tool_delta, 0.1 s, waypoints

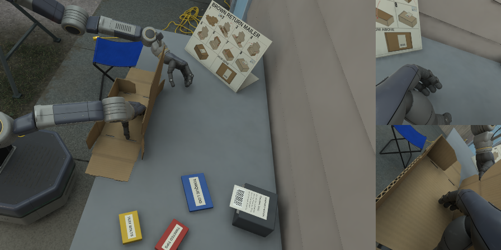R -84 829 645, 16 99 -1, 16 -2 99, 96, tips 16 -12 122, 22 105 124, 4 106 126, -12 107 122, -28 104 103. L 89 794 857, 17 54 -82, -98 1 -20, 48, tips 15 -15 125, 21 -78 126, 4 -78 125, -12 -78 122, -28 -81 109. Base. Camera 1663, 12 77 62, 99 -15 0

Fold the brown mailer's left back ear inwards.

R504500513501503500492t501505501i499501500m501500501l499502499 L504505513500497500501i501499499r500500500l500500500 B500500500
